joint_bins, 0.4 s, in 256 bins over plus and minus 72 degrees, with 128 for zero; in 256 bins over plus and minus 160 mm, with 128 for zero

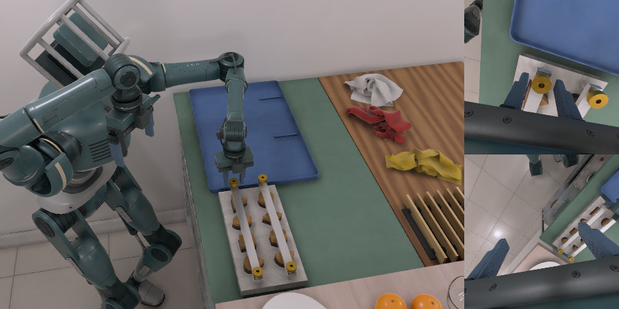R joints 156 32 -111 95 -35 103 -121, 325 -136 443, 0 0 -100, 0 100 0, 110. L joints 90 46 -95 110 -91 86 -163, 429 178 87, 0 0 -100, 73 69 0, 41. Torso joints 385. Base. Camera 940 -816 1239, -34 65 -68, 88 47 0

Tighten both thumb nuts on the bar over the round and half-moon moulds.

128 128 128 128 128 128 128 255 131 128 130 128 131 131 128 95 128 128 128 128
